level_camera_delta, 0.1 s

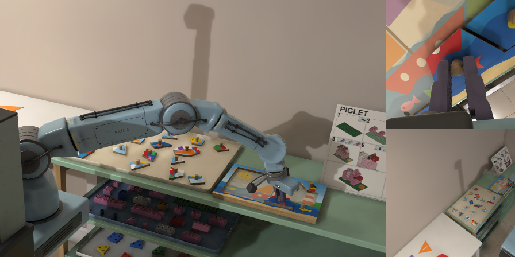R 331 814 1408, 27 94 21, 62 0 -78, 13. Base. Camera 859, 3 39 92, 100 -7 0

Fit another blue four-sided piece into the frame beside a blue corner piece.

R503504496500500500496 B500500500
